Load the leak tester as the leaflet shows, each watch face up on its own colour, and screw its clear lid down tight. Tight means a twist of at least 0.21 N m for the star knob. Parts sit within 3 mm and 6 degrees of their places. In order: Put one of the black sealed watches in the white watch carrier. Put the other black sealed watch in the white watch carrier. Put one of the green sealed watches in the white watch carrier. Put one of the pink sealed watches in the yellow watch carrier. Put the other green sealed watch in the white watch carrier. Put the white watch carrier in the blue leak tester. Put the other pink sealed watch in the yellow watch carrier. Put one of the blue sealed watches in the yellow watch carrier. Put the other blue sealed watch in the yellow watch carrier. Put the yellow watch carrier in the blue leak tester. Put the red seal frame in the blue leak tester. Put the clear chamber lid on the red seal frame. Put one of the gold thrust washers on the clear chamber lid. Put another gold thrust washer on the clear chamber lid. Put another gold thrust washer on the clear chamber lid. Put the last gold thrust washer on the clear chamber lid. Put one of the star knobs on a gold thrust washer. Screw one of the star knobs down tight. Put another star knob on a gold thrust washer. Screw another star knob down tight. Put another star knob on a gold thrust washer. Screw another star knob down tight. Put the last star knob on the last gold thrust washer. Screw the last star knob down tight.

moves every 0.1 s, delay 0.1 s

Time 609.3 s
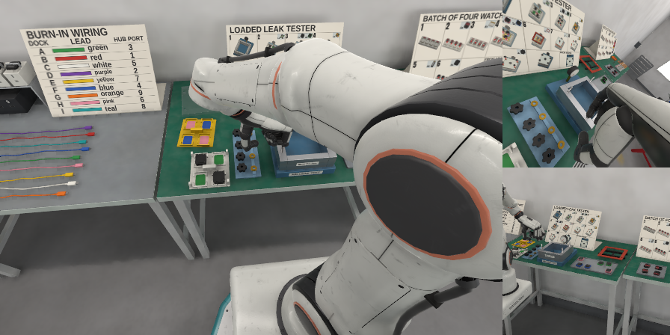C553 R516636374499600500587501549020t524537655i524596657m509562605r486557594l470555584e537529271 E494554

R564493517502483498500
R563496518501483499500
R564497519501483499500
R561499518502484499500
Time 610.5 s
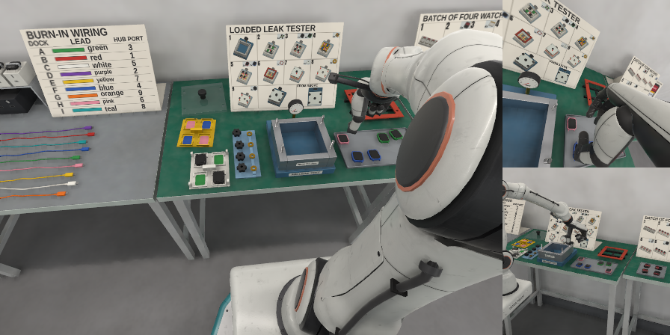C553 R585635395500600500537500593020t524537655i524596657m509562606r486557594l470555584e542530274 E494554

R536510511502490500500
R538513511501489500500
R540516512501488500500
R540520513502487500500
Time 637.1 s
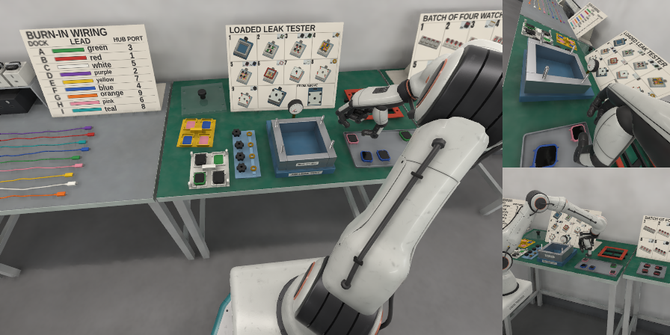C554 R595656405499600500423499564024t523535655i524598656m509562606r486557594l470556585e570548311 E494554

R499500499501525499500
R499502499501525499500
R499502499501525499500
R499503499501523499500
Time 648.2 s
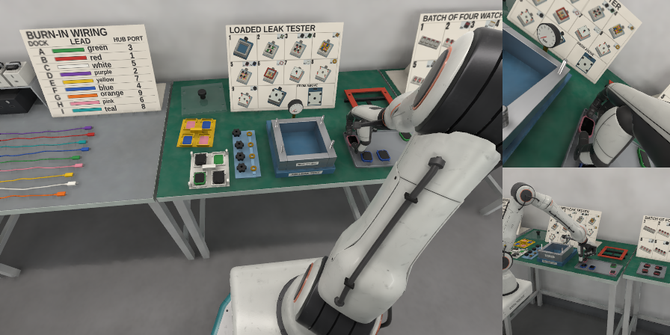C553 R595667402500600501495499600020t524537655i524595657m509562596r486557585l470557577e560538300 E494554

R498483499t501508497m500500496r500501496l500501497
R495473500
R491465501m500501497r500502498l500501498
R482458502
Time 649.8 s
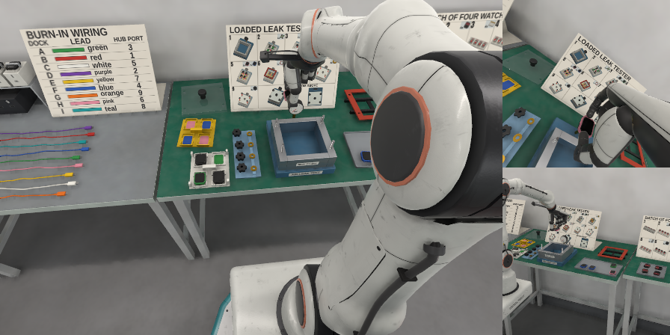C553 R531624413501600501498499600021t524537655i524595657m509564589r485560580l469559573e539530279 E494554

R438500509
R437504510
R438507509501501501500
R438510509
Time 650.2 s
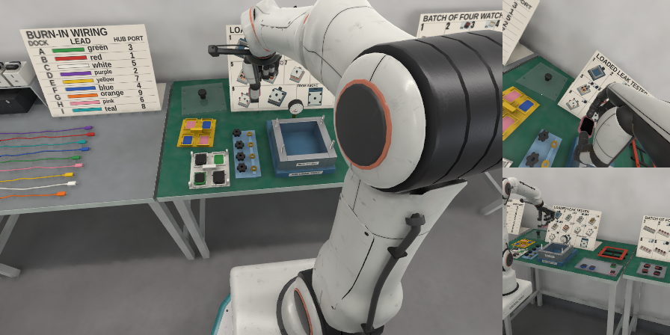C553 R502624417501600501499499600021t524537655i524595657m509564589r485560580l469559573e534532287 E494554

R438513509
R441517509
R442521509501501501500
R446527508
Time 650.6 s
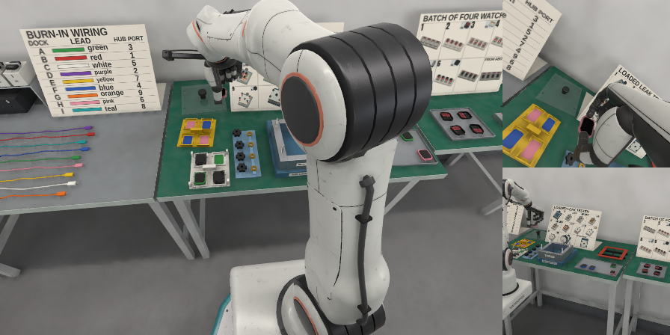C554 R475630421501600501500499600021t524537655i524595657m509564589r485560580l469559573e524537298 E494554

R449533508
R459538506
R470539505
R482536503501500502500
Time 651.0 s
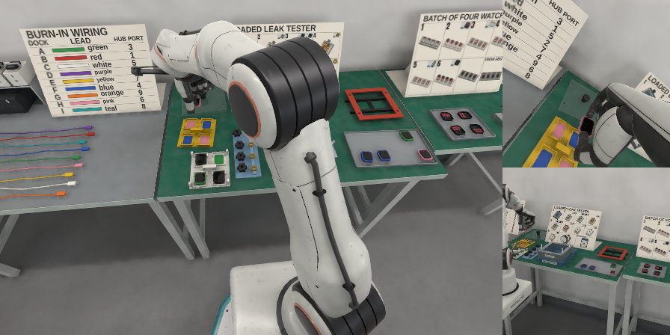C554 R453644425501600501501499600021t524537655i524595657m509564589r485560580l469559573e511546310 E494554

R490531501
R497522500
R501514500
R502506500
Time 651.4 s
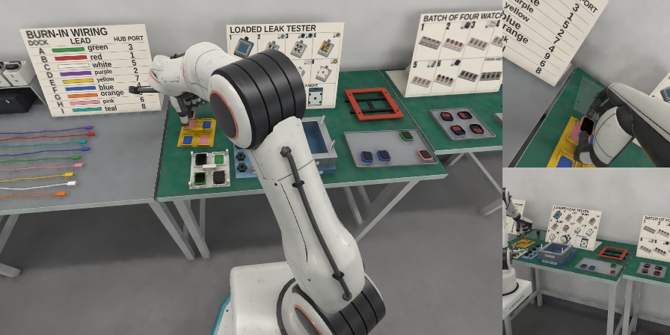C554 R446658426500600501501499600021t524537655i524595657m509564589r485560580l469559573e506552314 E494554

Rt500506498i501495498m500500499r500501499
Rt500504498i501497499m499500500r500501500
R502499499m500500502r500500501l501499501
Rr500500502
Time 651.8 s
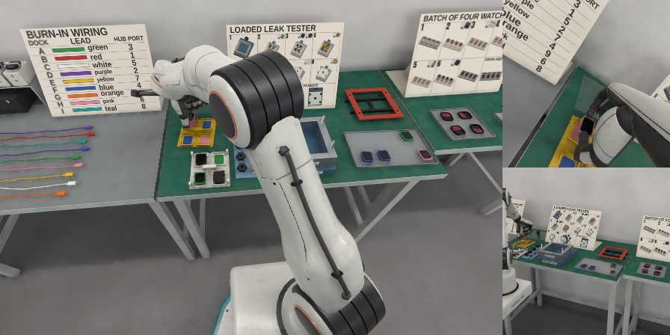C554 R446660426499600501501499600021t524537655i524595657m509564589r486561580l469559573e506552315 E494554

Ri500497499m500499502l501499502
hold
hold
hold
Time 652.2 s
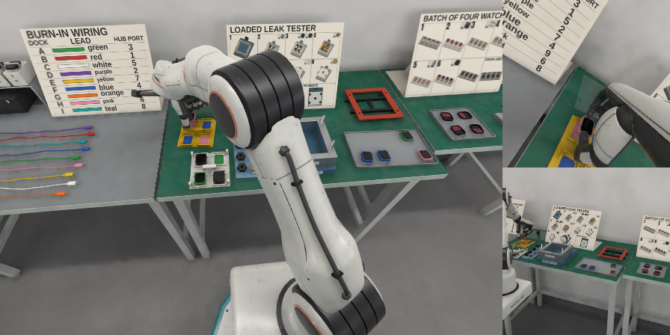C554 R446660426499600501501499600021t524537654i524596657m509563591r486560582l469558574e506552315 E494554

hold
R502498500
hold
hold
hold
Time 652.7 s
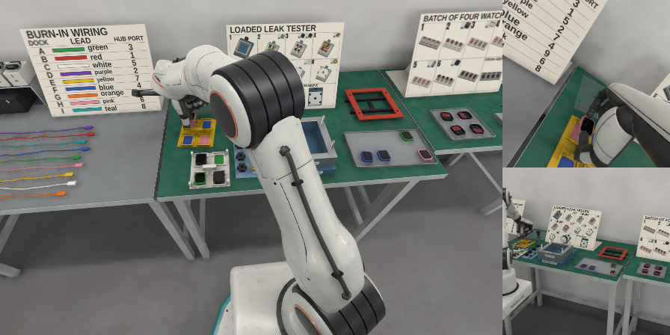C554 R447660426499600501501499600021t524537654i524596657m509563592r486561582l469558575e506552315 E494554

R500504497503501500500
R499509495505502500500
R498511494504501500500i501496499m500500501r500499500
R499509496503500500500
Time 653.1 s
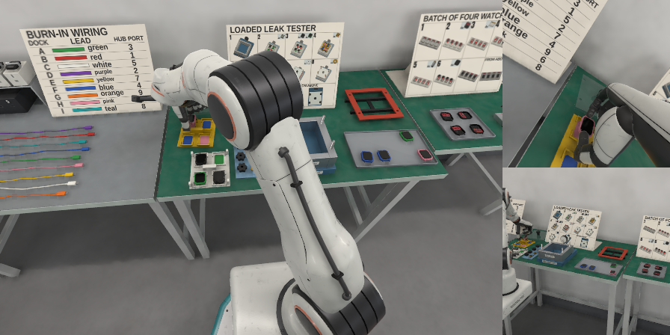C554 R446663425499600506503494600021t524537654i524596657m509563592r486560582l469558575e505552314 E494554

R500507498
R501504499
R501501498
R501499497
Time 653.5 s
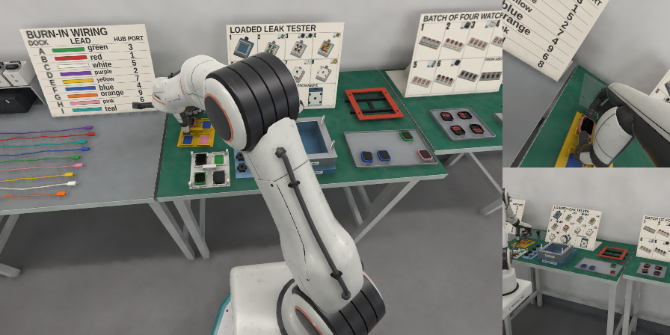C554 R446666425499600507503493600021t524537654i524596657m509563592r486560582l469558575e504552315 E494554

R502500498497501500500
R501500499494500500500
R501500500i500496498
R501500499498500500500
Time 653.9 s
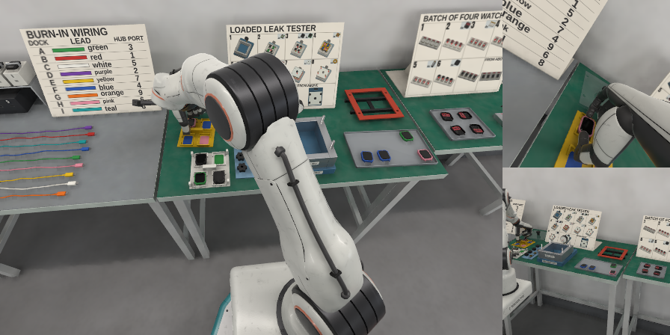C554 R446666424499600502503498600021t524537654i524595657m509563592r486560582l469558575e504553315 E494554

hold
hold
Rt500503499i501497499
Rt500501500i500499500
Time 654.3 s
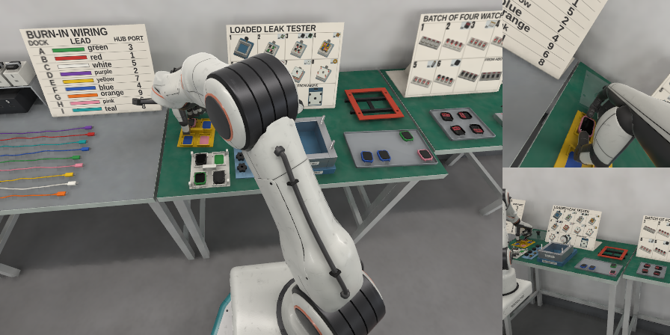C554 R446666424500600501503499600021t524537654i524596656m509563592r486560582l469558575e504553316 E494554

Rt500499500i500501500
Rt500498500
Rt500497500i500502500
Ri500502500
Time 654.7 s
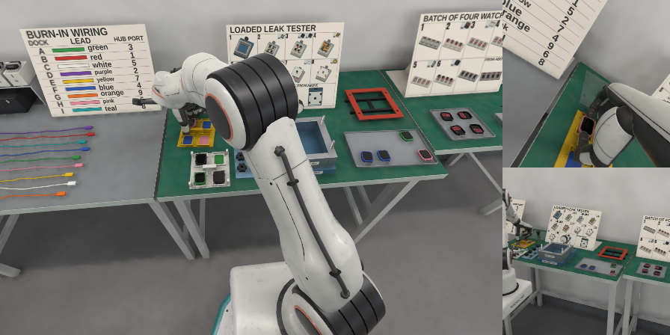C554 R446666424499600501503499600023t524536654i524596656m509563592r486560582l469558575e504553316 E494554

hold
Ri499502501
Ri499502501
Ri499503501
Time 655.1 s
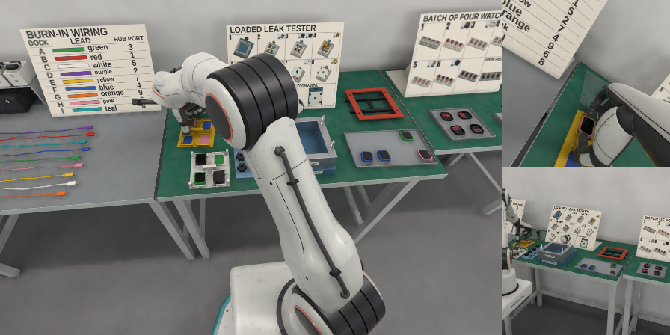C554 R446666424500600501503499600025t524534654i524597656m509563592r486560582l469558575e504553316 E494554

R501498500
R501491500
R502483499
R508472499m500499504r500499503l500499502
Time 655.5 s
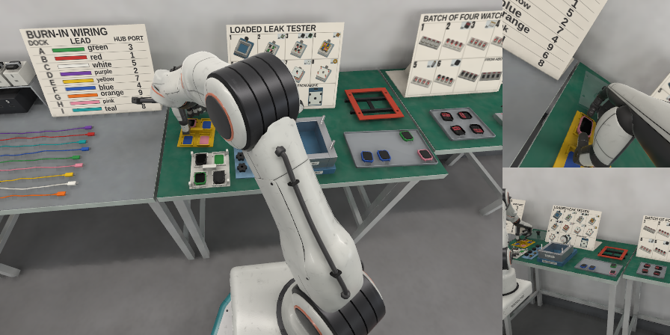C554 R446663424499600501503499600026t524534654i523600657m509563592r486560582l469558575e505552315 E494554

R516466498500502500500i500499500m500499508r500498506l500500504
R529463497500507500500m500500509r500499506l500499505
R542463496500511500500m500500507r500500505l500500504
R553468495499513500500m500500505r500500503
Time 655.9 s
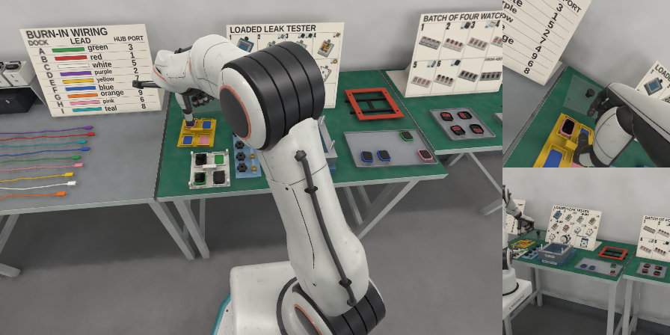C554 R455650423499600502510498599026t524534654i523599656m509562601r486558588l469557579e510547310 E494554

R560472495499514499500r500500503l500500502
R563478495499514499500r500500503l501500502
R565481494500514499500r500500503
R568485494500514499500r500499502l501499502
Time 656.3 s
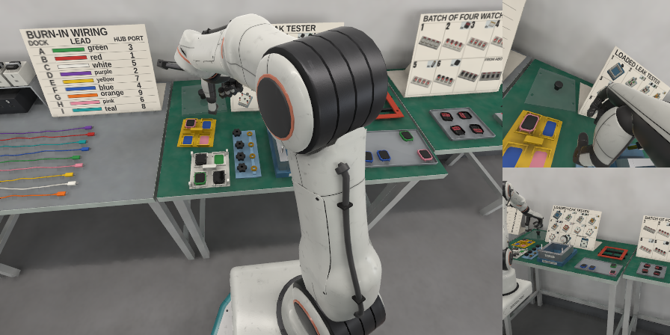C554 R481639421499600502530498595025t524534654i523599656m509562605r486558592l469557582e520539302 E494554

R567487494499513499500
R568489494499513499500
R567491494499513498500l500499501
R567493494499513498500
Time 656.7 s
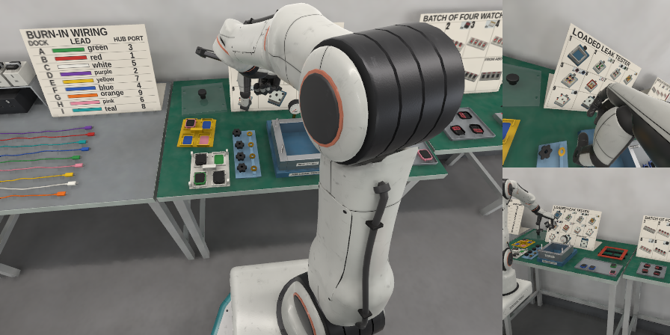C553 R509634419499600502548499588025t524534654i523599656m509562605r486557594l470556584e529535295 E494554

R567495494500512499500
R568496494500512499500
R569497494500513498500
R567499494499513498500
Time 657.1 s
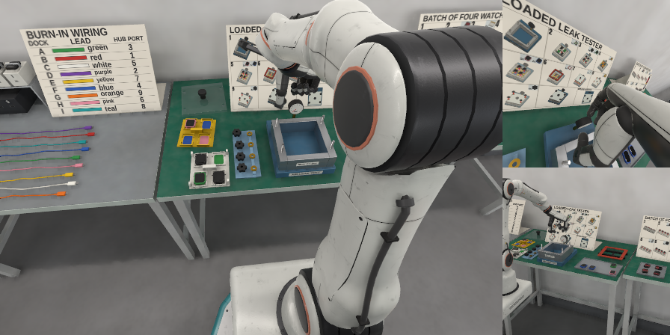C553 R539632417499600502563499577025t524534654i523599656m509562605r486557594l469555584e536533291 E494554

R567501494499512498500
R567502494500512498500
R568503494500513499500
R568504494500513499500
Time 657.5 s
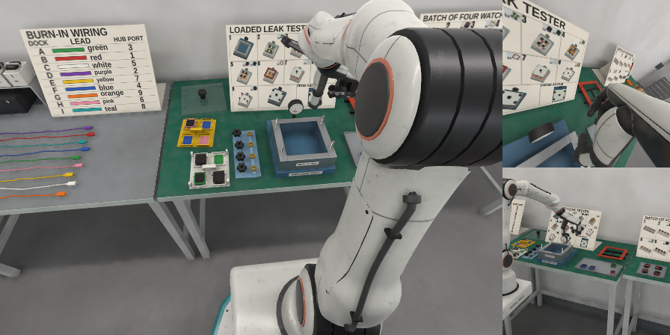C553 R568632414500600501576500565025t524534654i523599657m509562605r486557594l469555584e540533291 E494554

R568506494500513498500
R567508494500513498500
R567510494500514498500
R566512495500514498500
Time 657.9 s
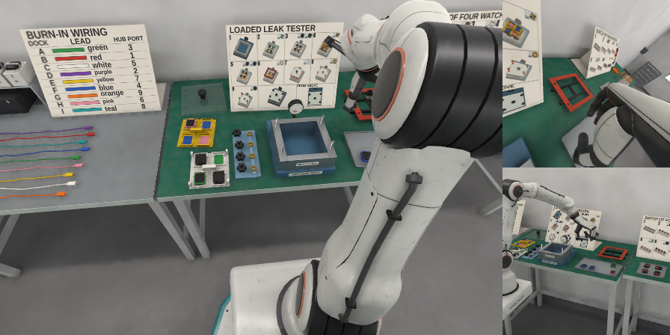C553 R597635412500600500587500549025t524534654i523599657m509562605r486557594l469555584e546535296 E494554

R565514495500513498500
R565518494500514498500
R563522494501514498500
R555526495501512498500
